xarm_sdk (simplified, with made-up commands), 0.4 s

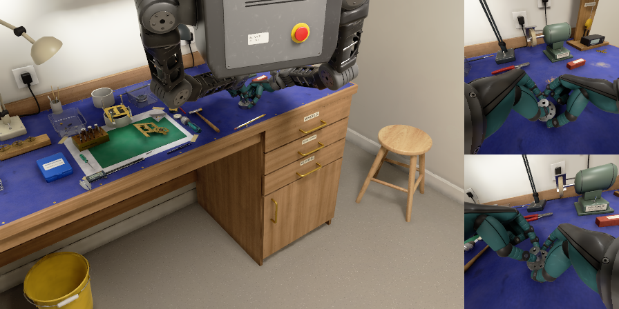R 535 -125 17, -17 69 -70, 97 24 0, 32, tips 15 14 124, 15 77 126, 6 45 63, -10 43 56. L 530 -115 45, 12 -45 -89, -96 -29 1, 5, tips 17 -33 124, 17 -62 125, 6 -45 62, -10 -43 55. Base. Camera -977 360 857, 79 -22 -57, -28 -96 -3
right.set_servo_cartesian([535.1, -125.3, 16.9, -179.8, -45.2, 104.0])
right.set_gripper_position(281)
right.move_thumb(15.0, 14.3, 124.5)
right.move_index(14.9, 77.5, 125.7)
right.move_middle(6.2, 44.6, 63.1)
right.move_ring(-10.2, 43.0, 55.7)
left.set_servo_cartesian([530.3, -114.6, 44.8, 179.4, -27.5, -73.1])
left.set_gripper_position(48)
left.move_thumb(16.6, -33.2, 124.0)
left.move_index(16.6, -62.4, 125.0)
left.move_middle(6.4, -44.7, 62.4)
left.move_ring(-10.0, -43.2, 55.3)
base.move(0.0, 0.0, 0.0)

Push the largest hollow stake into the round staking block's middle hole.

right.set_servo_cartesian([535.1, -125.2, 16.8, -179.8, -45.2, 104.0])
right.set_gripper_position(146)
right.move_thumb(15.5, 24.8, 123.5)
right.move_index(15.8, 68.0, 124.7)
right.move_middle(6.2, 44.7, 63.2)
right.move_ring(-10.2, 42.3, 56.4)
left.set_servo_cartesian([530.4, -114.6, 37.0, 179.3, -27.6, -73.1])
left.set_gripper_position(0)
left.move_thumb(19.9, -60.2, 113.0)
left.move_index(20.6, -35.7, 113.1)
left.move_middle(6.4, -44.7, 62.3)
left.move_ring(-10.0, -43.3, 55.3)
base.move(-0.1, -0.1, 0.0)
